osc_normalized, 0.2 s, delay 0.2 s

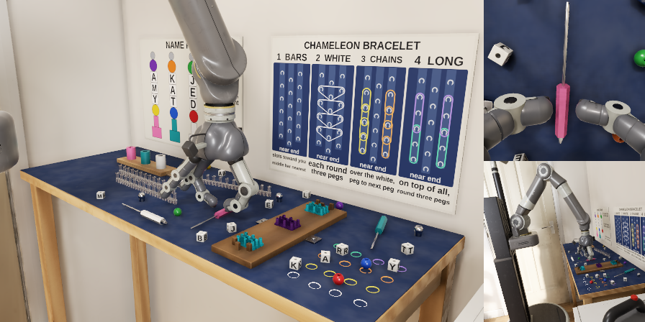R 482 -192 20, 0 1 -100, -1 100 1, 21, tips 0 -23 158, 30 125 157, 0 21 160, -30 125 157. Base. Camera -156 -706 336, 78 57 -26, 59 -81 0

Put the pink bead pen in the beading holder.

[0.001, 0.002, -0.014, 0.000, 0.000, 0.000, 0.92, 0.000, 0.006, 0.000, 0.000, 0.000, 0.000, 0.000, -0.025, 0.000, 0.000, 0.000, 0.000, 0.000, 0.000, 0.000]
